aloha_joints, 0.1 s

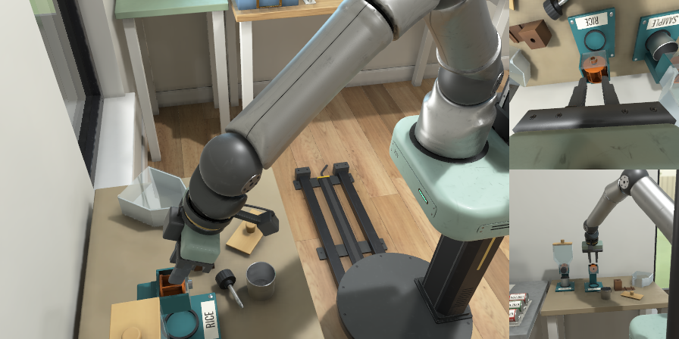R joints -38 39 -12 85 -11 38 43, 637 280 173, 40 -6 -91, 9 100 -3, 26. Torso joints 524. Camera 589 720 752, -12 -73 -67, -98 17 -1
[-0.669, 0.687, -0.217, 1.488, -0.198, 0.661, 0.745, 0.23, 0.524]

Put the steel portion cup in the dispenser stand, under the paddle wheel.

[-0.642, 0.635, -0.206, 1.568, -0.083, 0.625, 0.867, 0.23, 0.524]
